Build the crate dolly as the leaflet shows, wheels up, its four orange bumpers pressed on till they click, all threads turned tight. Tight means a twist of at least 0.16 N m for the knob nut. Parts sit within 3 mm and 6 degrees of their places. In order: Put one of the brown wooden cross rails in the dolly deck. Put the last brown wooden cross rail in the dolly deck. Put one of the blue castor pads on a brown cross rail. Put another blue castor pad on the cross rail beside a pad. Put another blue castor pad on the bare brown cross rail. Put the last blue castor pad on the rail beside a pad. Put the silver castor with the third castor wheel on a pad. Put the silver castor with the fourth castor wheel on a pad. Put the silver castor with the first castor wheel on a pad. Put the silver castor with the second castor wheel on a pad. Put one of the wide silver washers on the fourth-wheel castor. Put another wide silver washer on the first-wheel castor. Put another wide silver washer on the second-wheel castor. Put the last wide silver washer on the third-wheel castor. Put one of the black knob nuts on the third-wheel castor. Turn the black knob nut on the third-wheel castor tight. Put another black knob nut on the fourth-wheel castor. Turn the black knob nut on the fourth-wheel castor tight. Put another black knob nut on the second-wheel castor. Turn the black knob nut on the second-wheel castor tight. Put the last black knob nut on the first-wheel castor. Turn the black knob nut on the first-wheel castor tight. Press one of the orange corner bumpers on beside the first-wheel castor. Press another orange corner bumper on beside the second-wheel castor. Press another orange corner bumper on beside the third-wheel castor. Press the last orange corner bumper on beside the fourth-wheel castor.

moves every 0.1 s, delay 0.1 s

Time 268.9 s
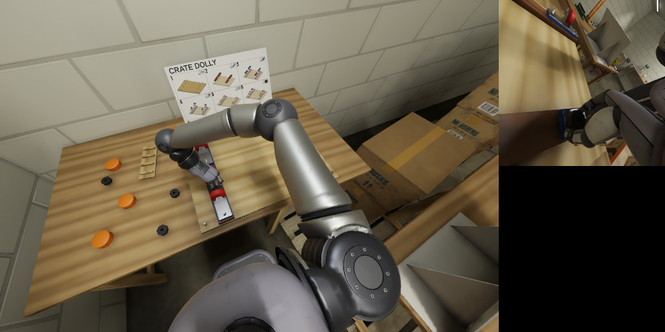C558 R468634317500600500589500455020t513516604i512562605m506536562r492534555e514565319 E477557

Rt499504500i500495500
Rt500504500
Rt501506499i501494499
Rt502520494i503480494m500500498r500500498
Rt503532487i505468486m500500497
Rt504535484i506466483r500500497
Rt504536484i506465482m500500497
Rt504535484m500500497r500500498
Rr500500498
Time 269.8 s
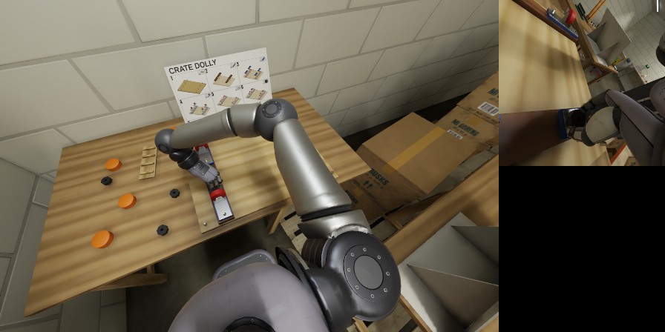C558 R468634317500600500589500455014t513521604i513558605m506536559r492534552e514565319 E477557

Rm500500497r500500498
R500500499
Rm500500497r500500498
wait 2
Rm500501499r500501499
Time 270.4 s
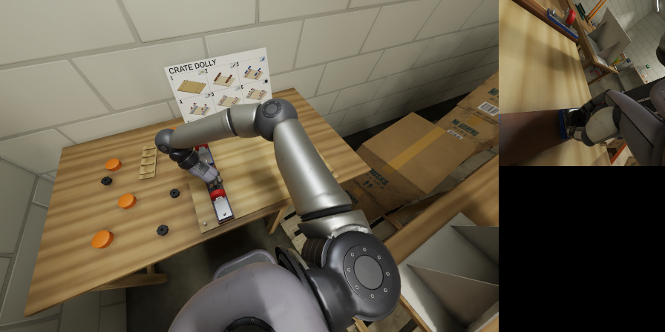C558 R468634317500600500589500455014t513521604i513558605m506536554r492534549e514565319 E477557

hold
hold
Rm500501500r500501499
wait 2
R500501499e499496499
Re495486496
Re490476492
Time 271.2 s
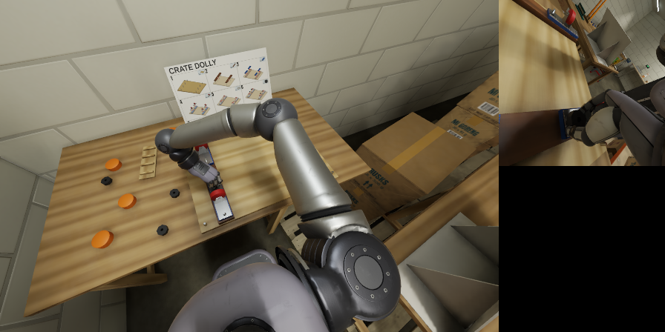C558 R468634317500600500589500455014t513521604i513558605m506538553r492535547e514565319 E477557

Re486472489
Re484470486
R500500499500506500500e488478489
R500500499500518500500
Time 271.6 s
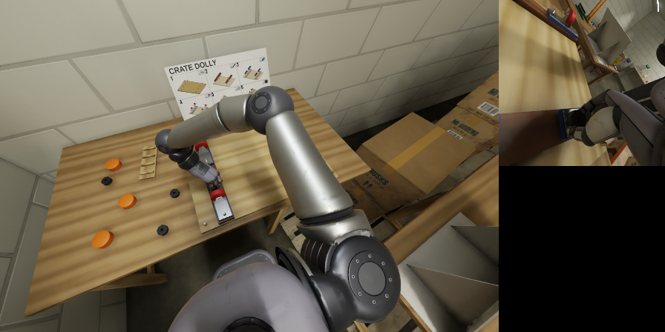C558 R468634317500600500589500455014t513521604i513558605m506538553r492535547e510556316 E477557

R500500499500529500500
R500500499500535501500
R500500499500537500500
R500500499500537500500
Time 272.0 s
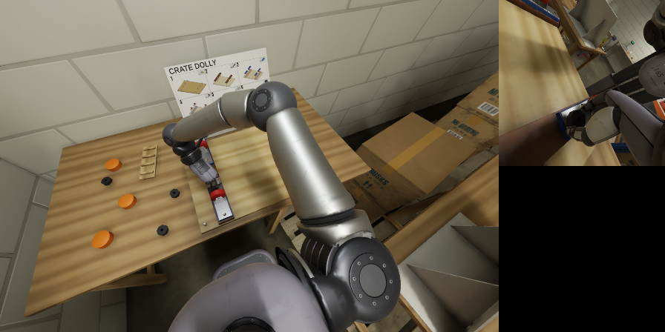C558 R468634317500600500570500428014t513521604i513558605m506538553r492535547e510554315 E477557

R500500499500537500500
R500500499500536500500
R500500499500536500500
R499500499500537500500t508536483i506465483r499501499
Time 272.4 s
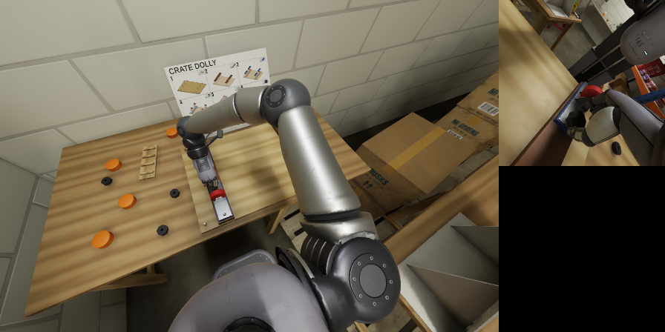C558 R468634317500600500533500405014t510521604i513558605m506538553r492535547e517554317 E477557

R499500499500537500500
R498500499500537500500
R498500499500532500500
R498500500500525501500t514536483i505466483
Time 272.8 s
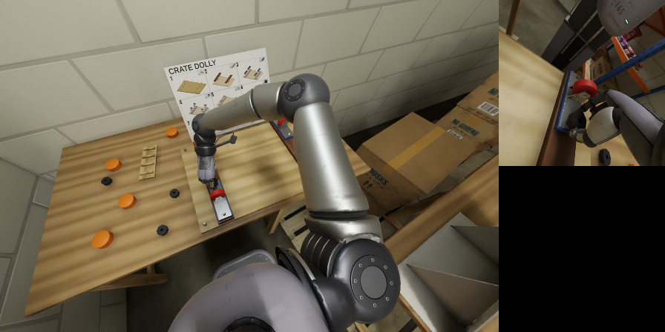C558 R468634317500600500490500401014t506521604i514557605m506538553r491536547e525552318 E477557

R498500500500518501500
R498500500500514501500
R498500500501513500500t517536483
R498500500501513500500
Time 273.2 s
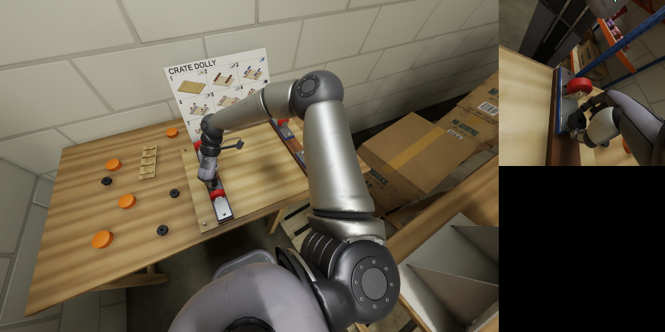C557 R468634317500600500468500405014t504521603i515557605m506538553r491536547e530551319 E477557

R499500500500497500500t519537482
hold
Rt522537482
hold
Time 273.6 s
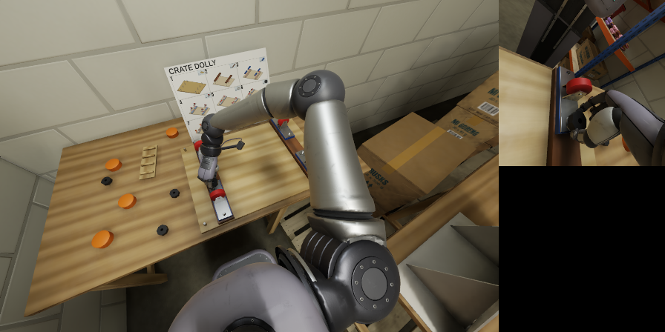C558 R469634317500600499469499405014t504521604i515557605m506538553r491536547e531551319 E477557

hold
R499500499t521538481e503503501
Re510514505
Re517522507
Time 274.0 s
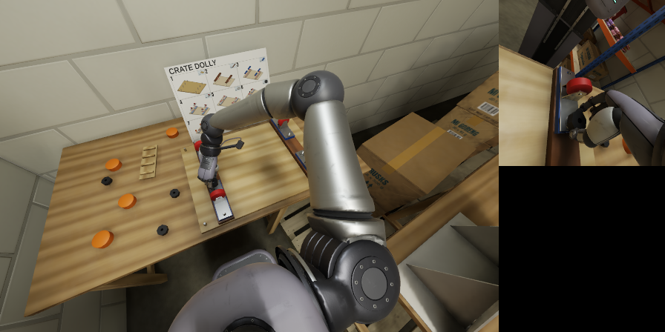C557 R469634317500600500470500405014t506521604i515557605m506538553r491536547e531551319 E477557

Re520530508
Re520533507
Re518536506
Re517536504
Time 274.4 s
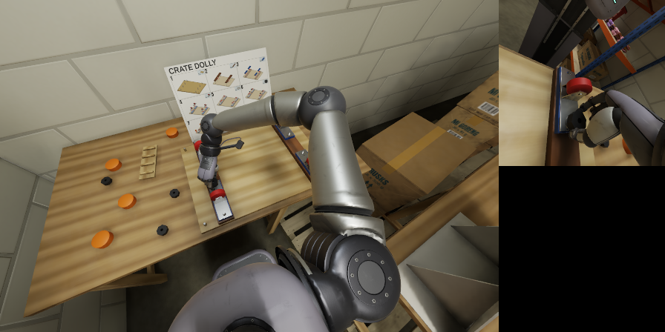C558 R468634317500600500471499404014t506521604i515557605m506538553r491536547e536560321 E477557

Re515535502
Re512534501
hold
hold
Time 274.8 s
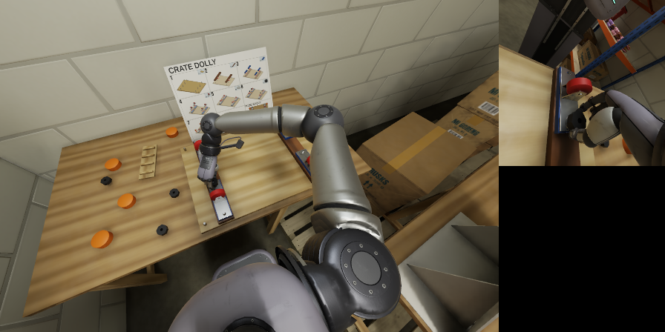C558 R468633317500600500471500404014t506521604i515557605m506538553r491536547e541571322 E477557

hold
hold
Rt514525492i501477491
Rt503504499i500496499
Rt500499500i500501500
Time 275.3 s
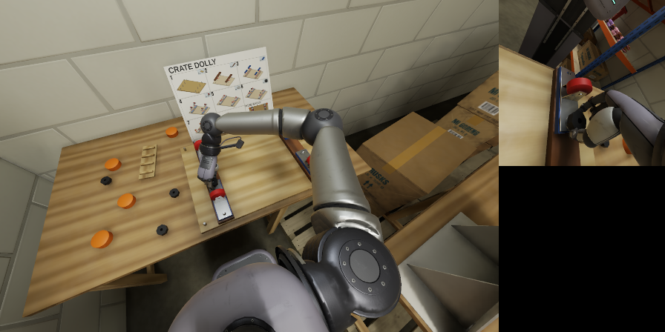C558 R469633317500600500471500404015t505520604i514557605m506538553r491536547e542574322 E477557

Rt501498500i501503500
Rt502497500i501504500
Rt503493500i500506500m500500501r500499501
Rt506492500i499509500m500499505r500499504
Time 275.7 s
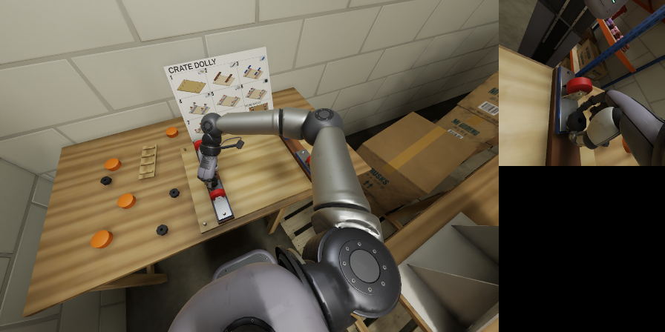C558 R469633317500600500469500405020t505517604i516561605m506538553r491536547e542574322 E477557

Rt506495500i498506500m500498506r500499505
Rt505499501i498501500m500499506r500500505
Rm499500505r501499504
R500497499r501499504
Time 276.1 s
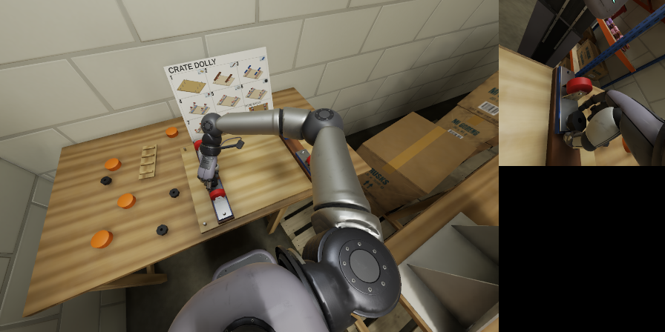C558 R469633317500600500469500405028t511511604i514567605m506536559r491535552e542574322 E477557

R500493499t501501500
R499487499m500500501e502497500
R498481498500502500500i499500500e501495500
R496480497500505499500t500499500i499502500e502494500
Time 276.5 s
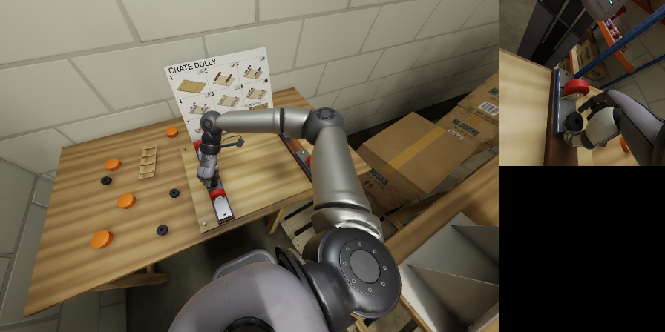C558 R469631317500600500469500405026t512512604i513565605m505537562r492534555e542574322 E477557

R493485494500510499500
R489491489500517500500i500502500
R484497484500524500500
R480498481500531500500
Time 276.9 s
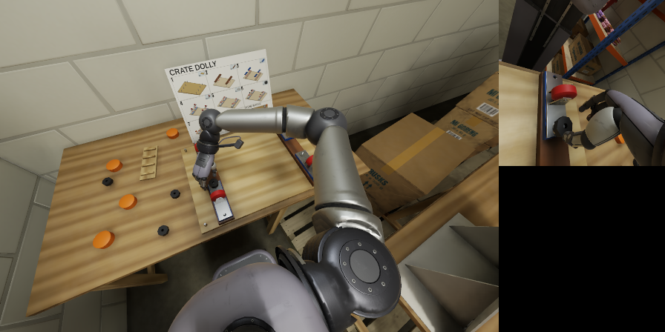C558 R466628315500600500456500410028t512512604i512567605m505536562r492534555e544573322 E477557

R476499479500536500500
R475499477500539500500
R474499476500540500500e498480498
R474499476500539500500e490472497
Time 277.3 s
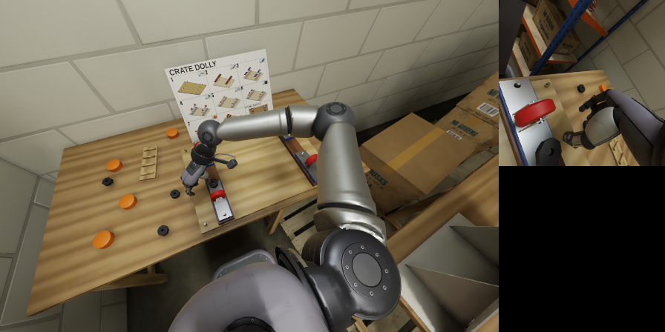C558 R458628308501600500423501437028t512512604i513568605m505536562r492534555e546569321 E477557

R475499477500537501500e481463495
R477498479500536501500e472451491
R479499479500534500500e467456490
R480500480499532500500e471478495
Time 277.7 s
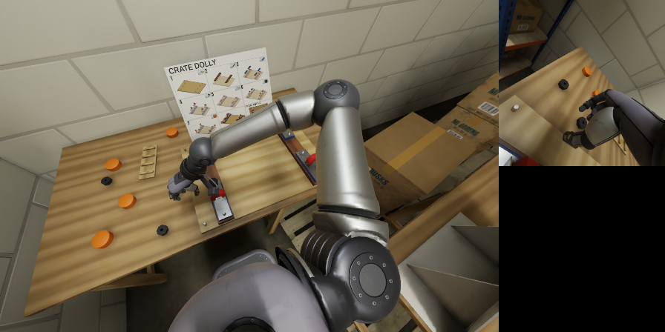C558 R450627301501600501403501476028t512512604i513568605m505536562r492534555e540556320 E477557

R479500480499532500500e473500500
R477499480500536501500e469511502
R474498479500539501500e460511500
R472498477500541502500e450510495
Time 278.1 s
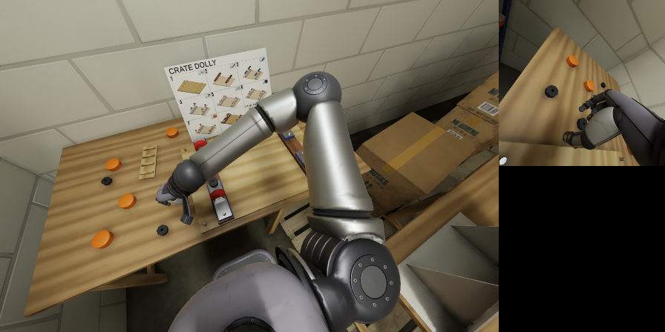C558 R443627294502600500401502515028t512512604i513568605m505536562r492534555e530552319 E477557

R473499476500541501500e444509490
R474502476500540501500
R476507479501538501500
R479515481501533501500
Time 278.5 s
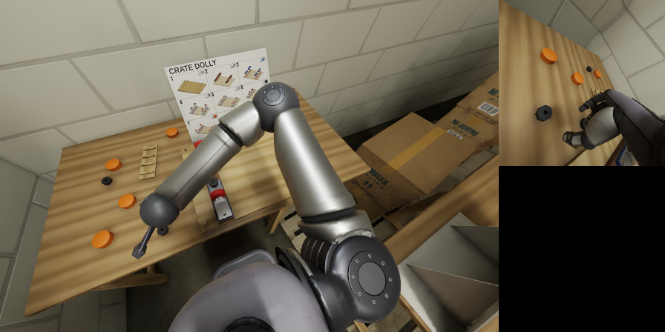C557 R434627286501600499420501559028t512512604i513568605m505536562r492534555e512555316 E477557

R484522485501526500500
R489528489500518500500e469525487
R494528493500511500500e481527493
R497522496e490521497
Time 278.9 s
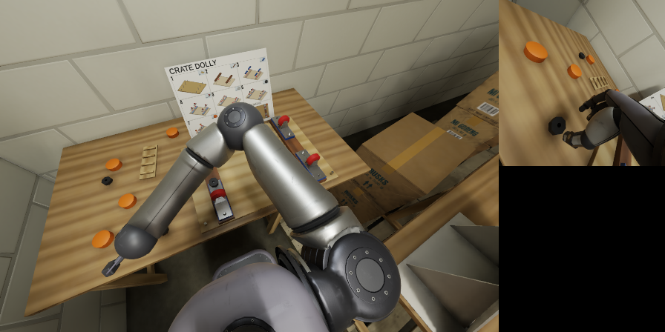C557 R428635281500600500441500581028t512512604i513568605m505536562r492534555e496560309 E477557

R499514499500502500500e496512499
R500507500
hold
hold
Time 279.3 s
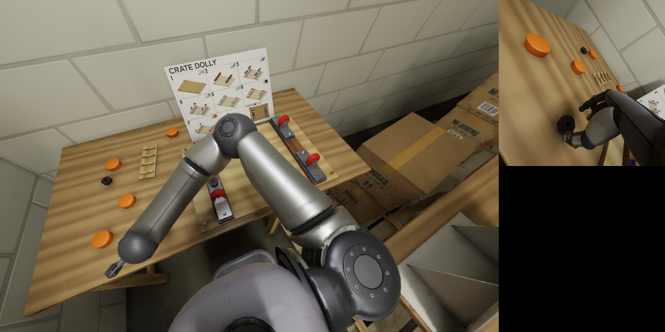C557 R428640281500600500443500582028t512512604i513568605m505536562r492534555e493566308 E477557

hold
R501501499
R501504499
R502510498
R502516498t500504500i500496500
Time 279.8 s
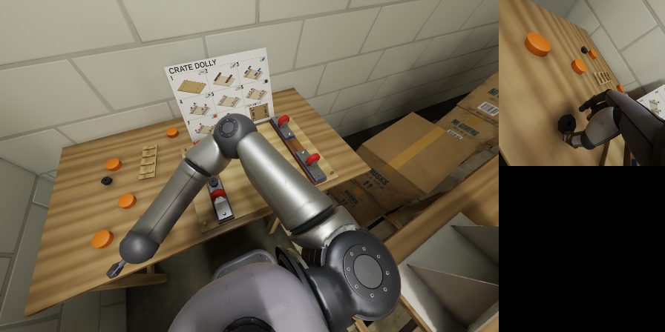C557 R428641281500600500443500582028t512512604i513568605m505536562r492534555e493566309 E477557

R502517499t500505500i500495500
R501513499t500505500i500495500
R500508499t500505500i500495500
Rt500504500i500495500
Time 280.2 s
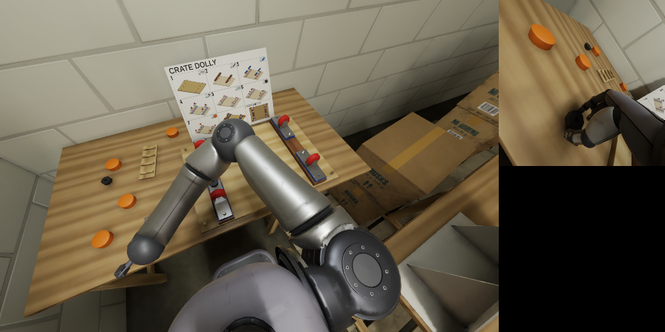C557 R429646280500600500443500582021t512516605i513563605m505536562r492534555e492569308 E477557

Rt500504500i500495500
Rt500504500i500495500
Ri500497499
Rt501509498i501492498m500500498r500500498
Rt501514496i502487496m500500497
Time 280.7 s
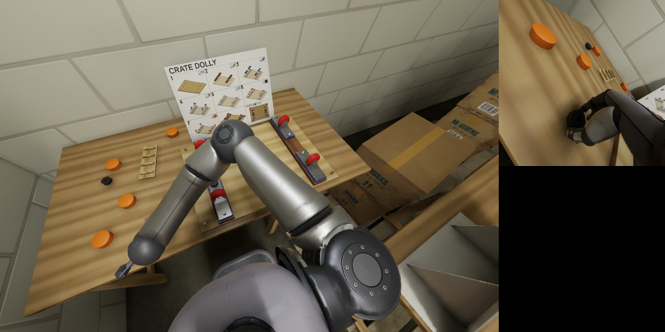C557 R429647280500600500443500582017t512519605i513560606m505536562r492534555e491569308 E477557

Ri502487497r500500498
Rt501514496i502485496m500500497r500500498
R501498501500499501500m500500497r500500498
R504494503500498501500r500500498
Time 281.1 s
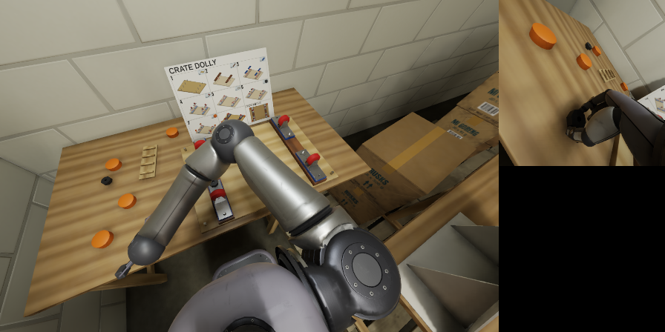C557 R429647280500600500443500582015t512520604i513559605m505537559r492534553e492569308 E477557

R509488508500497501500m500500497r500500498
R517477515500494500500
R526466524500491500500m500500498r500500498e544472522
R537456534501487500500m500500498r500500498e565465526
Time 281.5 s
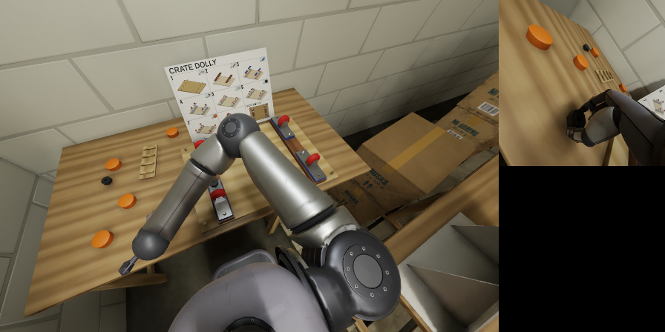C557 R431643283499600500440500580015t512520604i513559605m505537555r492534550e496566311 E477557

R547452541501484500500e583463523
R553451545500482500500e597464515
R555454546500481500500m500501499r499501499e605471504
R556464546500480500500e606484494
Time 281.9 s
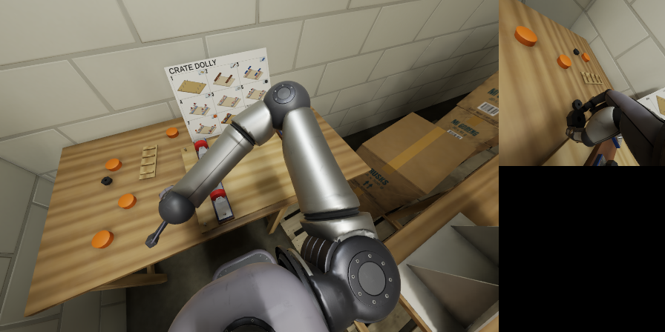C558 R446628296499600500427499568015t512520604i513559605m505537554r492534549e522554318 E477557

R557475545500480500500
R558486543500480499500
R558493542500481500500r500501499
R559498541501481500500e571523469
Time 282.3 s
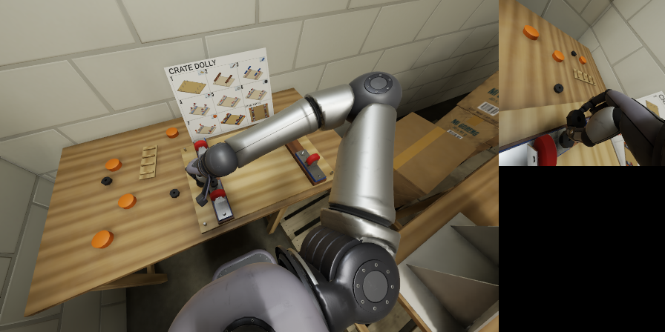C558 R465618312499600500413500549015t512520604i513559605m505538553r491535548e557550315 E477557

R559499540501480500500e564528467
R561500538501480499500e553532467
R562500535501480499500
R563500533501480499500
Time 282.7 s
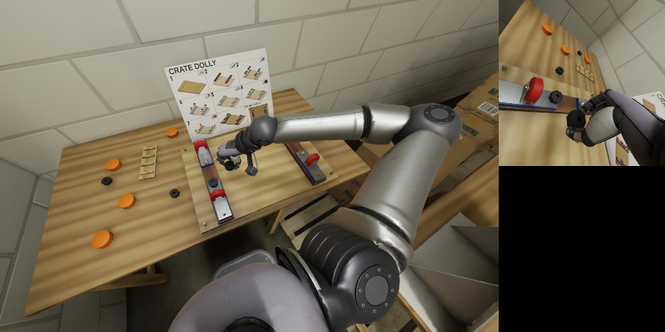C558 R486617326499600500404499528015t512520604i513559605m505538553r491536547e580559303 E477557

R564500531500479500500
R565500530500479500500
R566500528500479500500
R566500527501479499500
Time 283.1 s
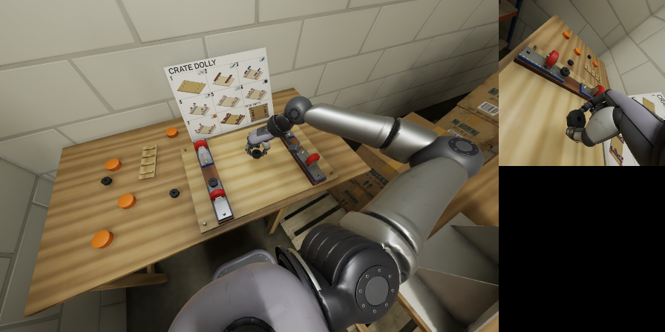C557 R509617338499600500400499505015t512520604i513559605m505538553r491536547e590568294 E477557

R567500526501480499500
R567501524501480499500
R565503523500481499500
R557510519500483499500
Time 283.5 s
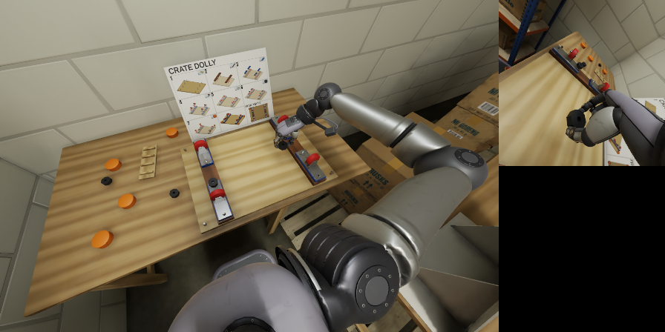C558 R532618347498600500402498482015t512520604i513559605m505538553r491536547e592570291 E477557

R547518516500485499500
R534525511501489498500
R522527508501493498500
R511523504
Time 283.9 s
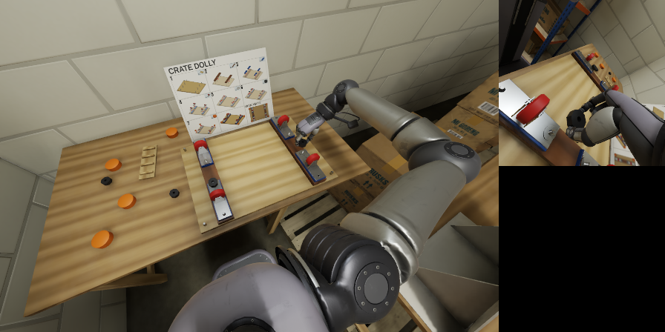C558 R550623353498600500407498464015t512520604i513559605m505538553r491536547e590569294 E477557

R504516501500498499500
R500508500
hold
hold
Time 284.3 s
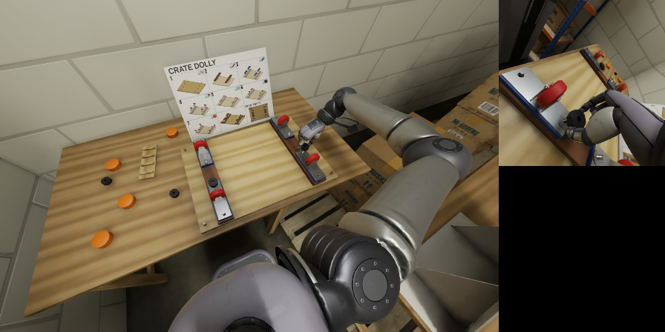C558 R553630354499600500408499461015t512520604i513559605m505538553r491536547e589570296 E477557

hold
hold
Rt502514497i501486497
hold
hold
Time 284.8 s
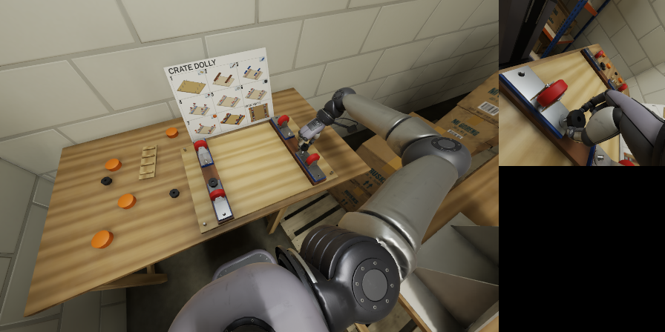C558 R553630354500600500408500461016t513520604i513559605m505538553r491536547e588570296 E477557

hold
hold
R499499498
R499499497
R499500496
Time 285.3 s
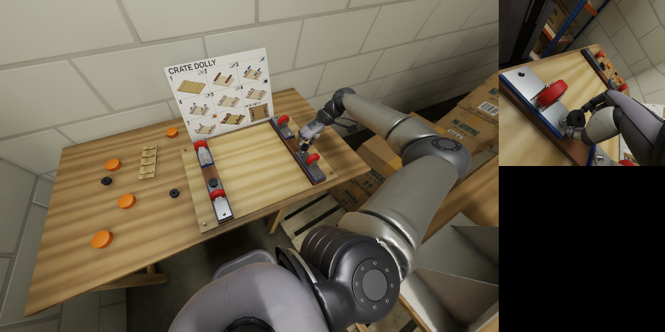C558 R553630354500600500408500461015t513520604i512559605m505538553r491536547e588570296 E477557

hold
hold
R499502499
R499504499
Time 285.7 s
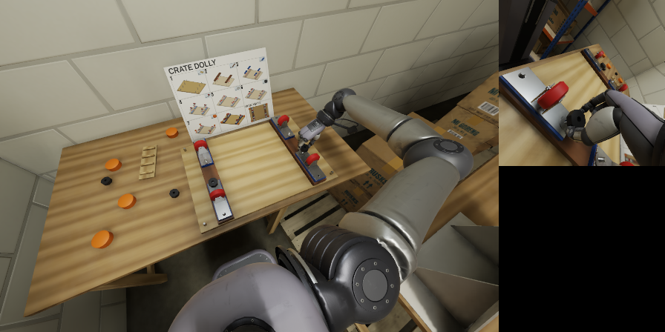C558 R553630353500600500408500461015t513520604i512559605m505538553r491536547e589570296 E477557

R499505499
R500505500
R499504500
R499503500t500514496
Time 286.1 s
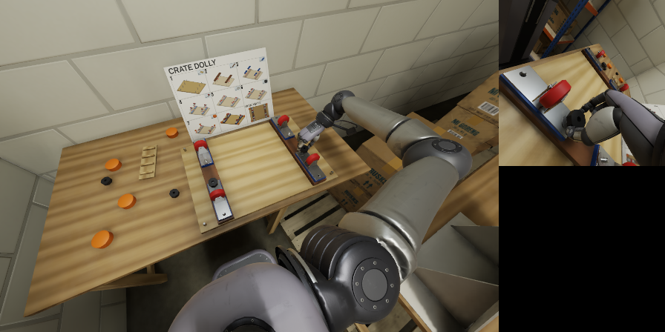C558 R553632353500600500408500461016t513520604i512559605m505538553r491536547e589570296 E477557

R499502499
hold
hold
Rt500507499i501493499
